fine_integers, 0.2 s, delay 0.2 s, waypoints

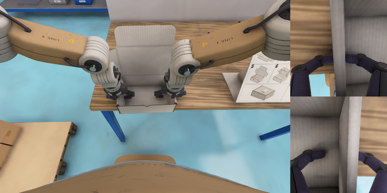R 430 -114 4, 27 -3 -96, 1 -100 3, 50, tips 0 -33 130, 0 33 132. L 416 111 9, 21 -7 -98, 4 -100 8, 15, tips 0 19 128, 0 -13 128. Base. Head 0 57. Camera 91 1 537, 54 0 -84, 0 -100 0
43006,-11368,400,30824,246,4171,4950,0,-3339,13041,0,3271,13153,41562,11140,857,30524,683,3208,1516,0,1859,12764,0,-1317,12777,0,0,0,14,10017

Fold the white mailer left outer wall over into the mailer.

42838,-11818,-387,30719,374,3998,5042,0,-3339,13441,0,3320,13170,41535,11298,616,30581,665,3198,43,0,1049,12418,0,-145,12059,-42,3,-1,19,10015
